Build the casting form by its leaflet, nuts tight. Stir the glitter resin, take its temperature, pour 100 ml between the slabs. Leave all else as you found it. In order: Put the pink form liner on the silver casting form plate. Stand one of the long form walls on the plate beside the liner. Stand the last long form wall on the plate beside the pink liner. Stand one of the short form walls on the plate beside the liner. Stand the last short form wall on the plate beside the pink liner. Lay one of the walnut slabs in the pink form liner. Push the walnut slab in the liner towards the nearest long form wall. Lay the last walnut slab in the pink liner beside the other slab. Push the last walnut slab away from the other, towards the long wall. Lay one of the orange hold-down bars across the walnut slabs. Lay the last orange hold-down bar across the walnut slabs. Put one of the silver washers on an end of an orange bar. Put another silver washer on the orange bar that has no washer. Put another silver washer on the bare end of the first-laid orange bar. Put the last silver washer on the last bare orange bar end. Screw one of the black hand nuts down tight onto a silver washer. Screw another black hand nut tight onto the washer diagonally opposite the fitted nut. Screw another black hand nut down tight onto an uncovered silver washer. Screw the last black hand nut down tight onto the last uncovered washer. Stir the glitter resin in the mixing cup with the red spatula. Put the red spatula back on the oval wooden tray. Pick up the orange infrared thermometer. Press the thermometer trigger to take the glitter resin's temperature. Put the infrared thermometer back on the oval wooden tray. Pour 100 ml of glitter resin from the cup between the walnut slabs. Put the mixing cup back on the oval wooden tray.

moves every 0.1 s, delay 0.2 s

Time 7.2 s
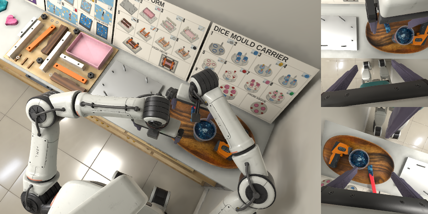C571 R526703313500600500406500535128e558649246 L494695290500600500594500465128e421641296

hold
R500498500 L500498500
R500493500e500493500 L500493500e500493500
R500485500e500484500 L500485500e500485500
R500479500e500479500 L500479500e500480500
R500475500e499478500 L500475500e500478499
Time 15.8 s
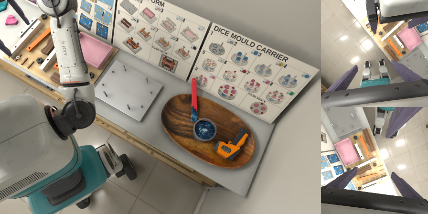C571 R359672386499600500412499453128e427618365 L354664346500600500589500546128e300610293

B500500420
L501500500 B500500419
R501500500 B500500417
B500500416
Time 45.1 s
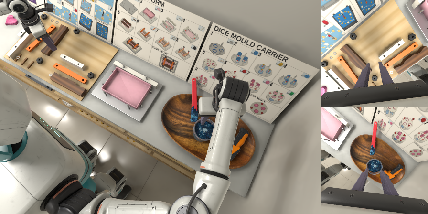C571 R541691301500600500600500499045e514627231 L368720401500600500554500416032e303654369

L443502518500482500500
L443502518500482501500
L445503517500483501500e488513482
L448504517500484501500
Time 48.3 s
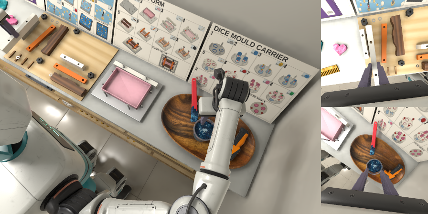C571 R541691301500600500600500499045e514627231 L325716414500600500586500449019e286665351

L548494470499518500500e507498510
L551499468499520500500
L552501467499520499500
L553501467499520499500
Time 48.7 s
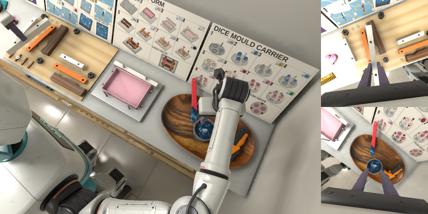C571 R541691301500600500600500499045e514627231 L344710403499600501571501430019e289663355

L553500467499519499500
L553500467499519499500
L552500467500520499500
L552501467500520499500e535475525
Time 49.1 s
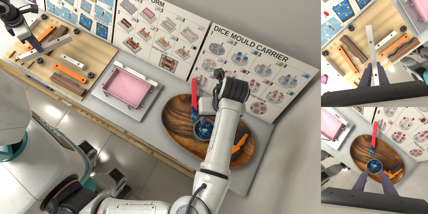C571 R541691301500600500600500499045e514627231 L366710388499600501548501412019e296657363

L553500467499520499500
L553499468499520499500
L553501467499520499500
L553501467499520499500
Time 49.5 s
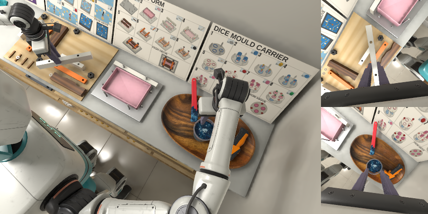C571 R541691301500600500600500499045e514627231 L388710374499600501519501402019e311647374

L553500467499519499500e560483513
L554500466499519498500e561484507
L554500467499520498500e562488502
L553500467499520499500e563493497
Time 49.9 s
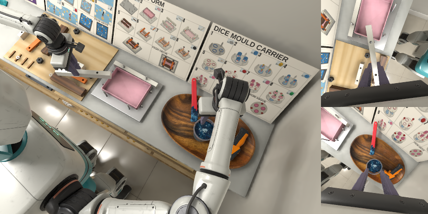C571 R541691301500600500600500499045e514626231 L411710360498600501490501401019e337639382

L553500467499520499500e562495492
L551502468500519499500
L546503471500516498500
L529506482499510498500
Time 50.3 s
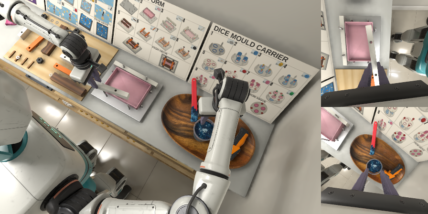C571 R541691301500600500600500499045e514627231 L433710345498600500460500408019e365635380

L511508494
L502506500
hold
L501500500
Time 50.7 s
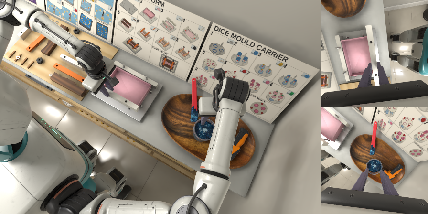C571 R541691301500600500600500499045e514627231 L443713339500600500450500414019e379636377

hold
hold
L500502501
L500504501
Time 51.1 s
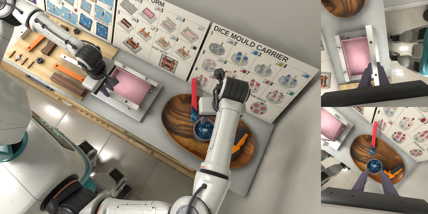C571 R541691301500600500600500499045e514627231 L443713339500600500450500414019e379637377

L501505501
L501504500
L500503500
L500503500
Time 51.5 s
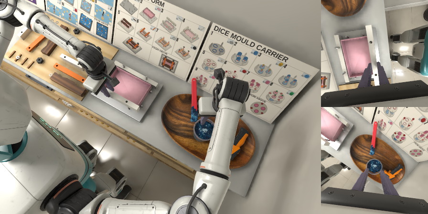C571 R541691301500600500600500499045e514627231 L443715339500600500450500414019e379638377

hold
hold
hold
L500503500
L500506500
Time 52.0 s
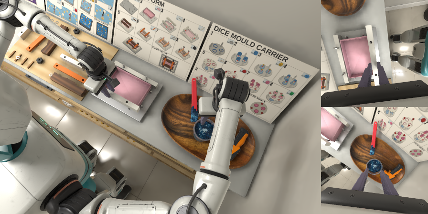C571 R541691301500600500600500499045e514627231 L443716339500600500450500414019e379638377

L500508500
L500507500
L499504500
hold
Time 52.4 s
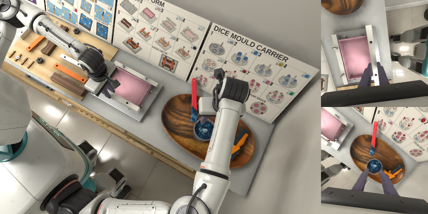C571 R541691301500600500600500499045e514627231 L443719339500600500450500414019e379639377

hold
hold
L501506500
L501513500e504503499
L500516500
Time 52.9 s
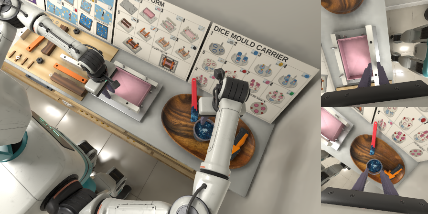C571 R541691301500600500600500499045e514627231 L443720339500600500450500414019e379640378

L500515500
L500513500500500500500
L500509501
L500505500
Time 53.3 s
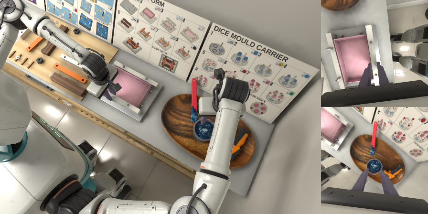C571 R541691301500600500600500499045e514627231 L443726339500600500450500414019e381642378

hold
hold
L500499500
L500499500500500500510
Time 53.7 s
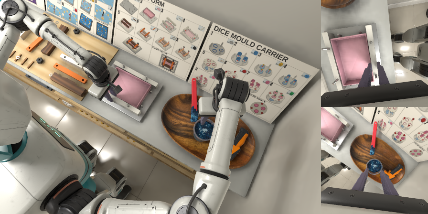C571 R541691301500600500600500499045e514627231 L443729339500600500449500414019e381644378

L500500500500500500508
hold
hold
L500498500
L500487500
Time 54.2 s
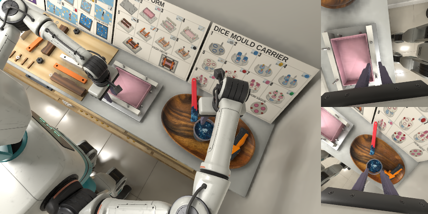C571 R541691301500600500600500499045e514627231 L443729339500600500449500414029e381644378

L498476502500500500505
L488473511
L476477521
L466489531e455495511
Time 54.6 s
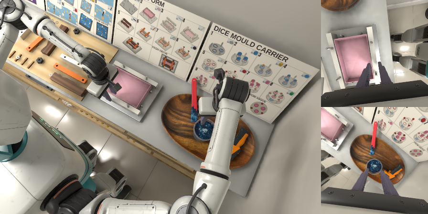C571 R541691301500600500600500499045e514627231 L443723340500600500449500414027e380641378

L459499537500499500500e447501511
L457504539e445505508
L456505540
L456504540
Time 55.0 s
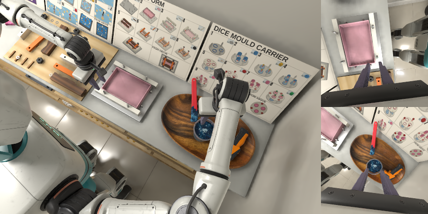C571 R541691301500600500600500499045e514627231 L429717352501600500450500413032e361640382

L456504539500499501500
L456505540
L457505539e455511489
L459505537e460508487
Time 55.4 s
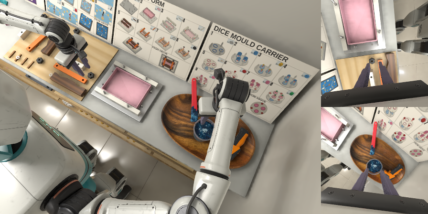C571 R541691301500600500600500499045e514627231 L410719370501600500451500413032e336645383

L465506533501499501500
L478508520
L492508507
L500505501
